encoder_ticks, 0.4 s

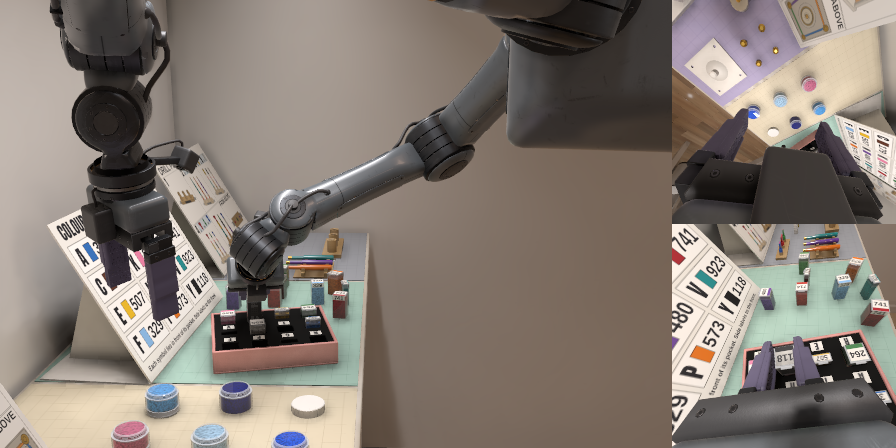R joints 40 30 -68 76 -21 -91 -47, 573 -318 95, 38 -70 -60, -88 -48 0, 27. L joints 105 40 -118 107 -58 7 -141, 483 167 265, 5 -19 -98, 88 -46 14, 94. Torso joints 627. Base. Camera 18 846 533, 31 -92 -24, -95 -32 -1
2505,2392,1269,2907,1810,1009,1509,27,3240,2498,703,3267,1392,2126,440,94,627,0,0,2048

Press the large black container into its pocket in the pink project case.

2515,2369,1218,2842,1831,1054,1531,19,3240,2498,703,3267,1392,2127,440,94,627,0,0,2048
